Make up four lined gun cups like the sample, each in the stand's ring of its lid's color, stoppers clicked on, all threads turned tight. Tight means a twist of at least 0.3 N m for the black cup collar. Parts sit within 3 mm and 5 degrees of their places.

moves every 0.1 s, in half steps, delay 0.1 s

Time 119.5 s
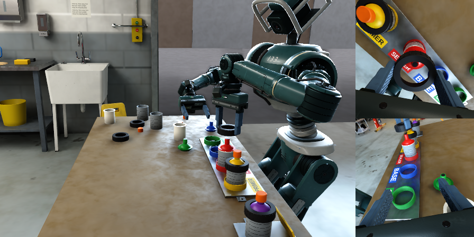C517 R523600568521534409403500477082e551575683 L541590501500600500435500576068e586550443

R524518404500496500500
R524518404500494500500
R526518402
R526518402500496500500
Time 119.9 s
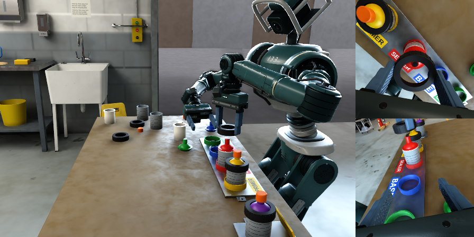C517 R529604546525534410404500473082e541580667 L541590501499600500435500576068e586550443

R527518403500496500500
R526518405500496500500
R524518404500496500500e480506407
R524518411500496500500
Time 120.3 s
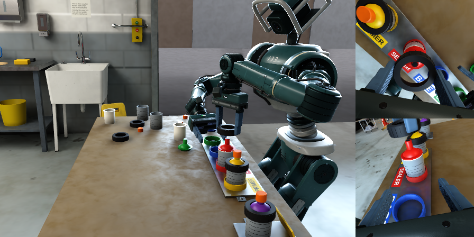C517 R535608525529534410405500470082e535583648 L541590501499600500435500576068e586550443

R521514424500496500500
R514510447
R508506468
R501504486500500500500
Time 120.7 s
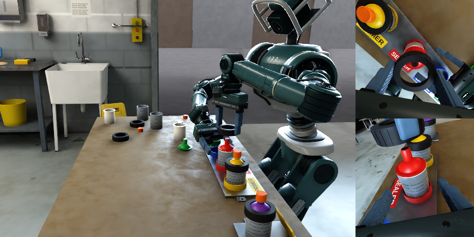C517 R540612507531534411406500467082e533585630 L541590501499600500435500576068e586550443

R501500496
hold
hold
hold
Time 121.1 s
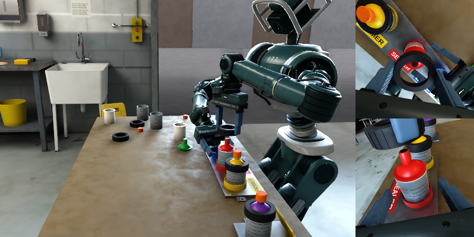C517 R540612506531534411406500467082e533585629 L541590501499600500435500576068e586551443

hold
R499502502
hold
R499500502
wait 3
R503504493 L500512500
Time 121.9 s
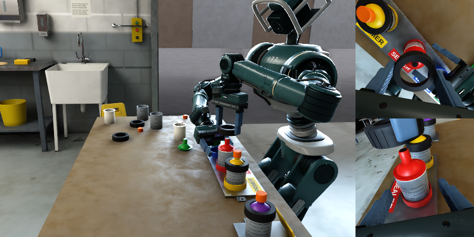C517 R540612506531534411406500467082e533585630 L541590501499600500435500576068e586551443

R507506485 L500524500
R509510476 L500536500
R513510472 L500544500
R512510476 L500540500
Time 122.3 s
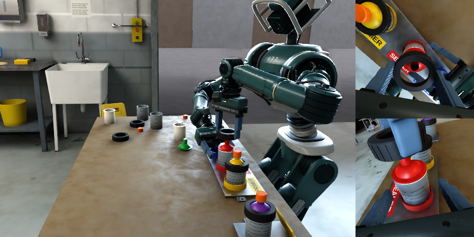C517 R541613503531534411406500467082e534586627 L541595501500600500435500576068e586552443

R510508482 L500530500
L502516501
hold
R500500500
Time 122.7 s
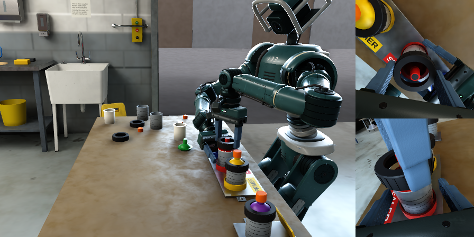C517 R543615499532534411406500467082e535587623 L541601501500600500435500576068e587554443

R500500500499500502460
R500500500499500502460
R500500500500500500460
R500500500500500500460
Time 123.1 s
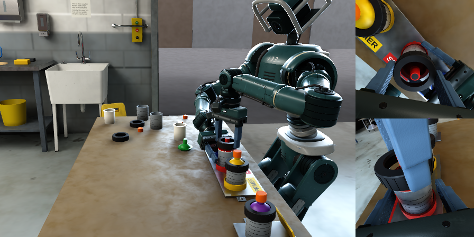C517 R543615499531534411406499467067e535587623 L541601501499600500435500576068e587554443

R500500500500500500460
R500500500500500500490
R500500500500500500490 L500502500
R500500500500500500490 L500508500
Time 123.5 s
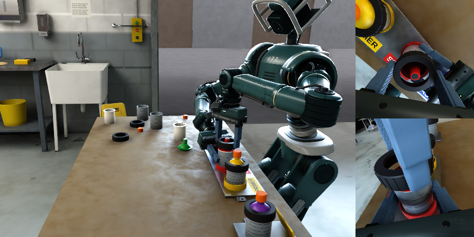C517 R543615499531534411406500467056e535587623 L541601501499600500435500576068e587554443

L500516500
L500516500
L500514500500508500500
L500508500500544500500
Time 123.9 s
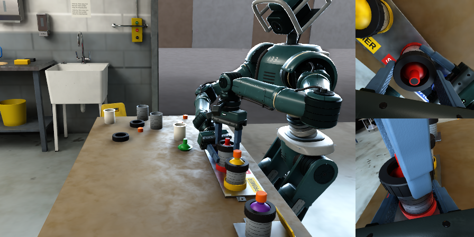C517 R543615499531534411406500467056e535587623 L541604501500600500435500576068e587555443

L499504502500582500500
L499502502501600498500
L499502502501602498500
L500502500500604500500e500492500
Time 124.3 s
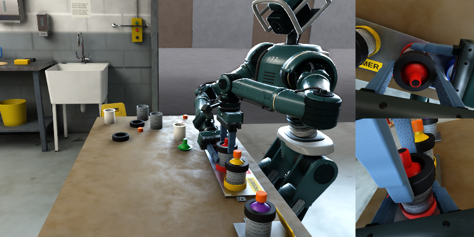C517 R543615499531534411406500467056e535587623 L541605501500600500491500600068e587555443

L500502500500604500500
L500502500500602500500
L500502500500602500500
L500502500500604500500
